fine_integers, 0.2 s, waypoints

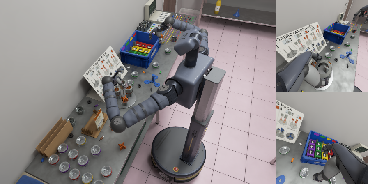R 520 -331 312, 1 10 -100, 99 -10 0, 80, tips 15 -1 125, 23 94 126, 6 94 125, -10 40 66, -22 39 60. L 464 189 242, -35 -49 -80, -89 45 11, 56, tips 14 -11 125, 23 -82 125, 5 -83 125, -10 -43 56, -22 -41 51. Base. Camera -296 944 1305, 43 -52 -74, -80 -60 -4
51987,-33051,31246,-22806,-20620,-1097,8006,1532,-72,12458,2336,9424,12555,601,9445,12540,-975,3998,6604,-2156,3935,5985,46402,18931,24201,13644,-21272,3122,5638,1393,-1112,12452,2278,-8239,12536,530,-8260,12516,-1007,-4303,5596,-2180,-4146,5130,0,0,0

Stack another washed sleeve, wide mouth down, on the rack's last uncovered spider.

52009,-32982,31266,-22770,-20591,-1171,8025,1518,-72,12455,2333,9443,12552,598,9454,12589,-979,3996,6585,-2131,3940,5879,45877,19618,22681,12941,-22793,3218,4268,1703,-4297,11842,2130,-6508,12262,625,-6565,12111,-1020,-4332,5572,-2142,-4145,5132,-23,0,-6
